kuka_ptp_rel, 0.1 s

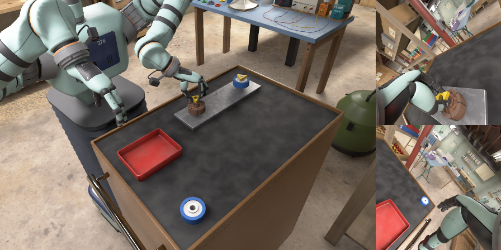R joints 91 66 -42 109 118 -124 101, 506 -194 228, 0 0 -100, 100 0 0, 78, tips 13 -6 104, 18 84 105, 3 85 105. L joints 129 41 -111 114 115 -107 171, 480 108 78, 11 11 -99, -72 -68 -16, 15, tips 12 -24 104, 18 -48 106, 2 -55 105. Torso joints 240. Base. Camera 938 -384 563, -54 52 -67, 73 68 -6

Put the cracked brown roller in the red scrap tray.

R: PTP_REL {A1 1.15, A2 -2.39, A3 -1.72, A4 0.22, A5 -0.84, A6 0.33, A7 1.77}
R: GRIP(67.0)
R: SET_thumb({thumb_x 0.1, thumb_y 9.0, thumb_z 1.4})
R: SET_index({index_x -0.1, index_y -5.7, index_z 2.1})
R: SET_middle({middle_x 0.0, middle_y -3.7, middle_z 1.0})
L: PTP_REL {A1 -0.30, A2 2.96, A3 0.71, A4 0.88, A5 -1.86, A6 0.41, A7 -3.40}
L: GRIP(0.0)
L: SET_thumb({thumb_x -1.3, thumb_y 3.1, thumb_z 1.0})
L: SET_index({index_x -0.1, index_y -1.8, index_z 1.0})
L: SET_middle({middle_x 0.0, middle_y -2.0, middle_z 1.0})
